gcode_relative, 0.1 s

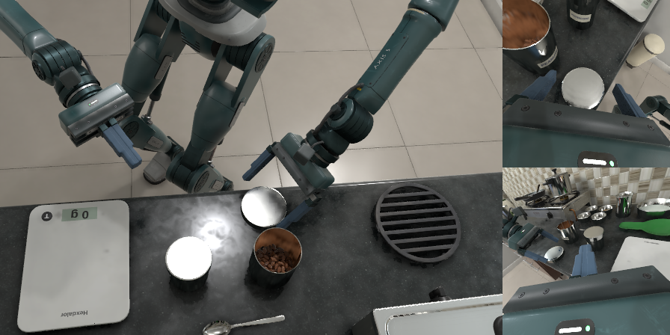R 444 267 143, 17 95 -25, 99 -17 0, 0. L 309 457 42, 65 -25 -72, -35 -94 0, 106. Camera 693 607 787, -48 -24 -84, -60 79 11

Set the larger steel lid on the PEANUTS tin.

T2 G91 G1 X0.2 Y0.1 Z-7.2
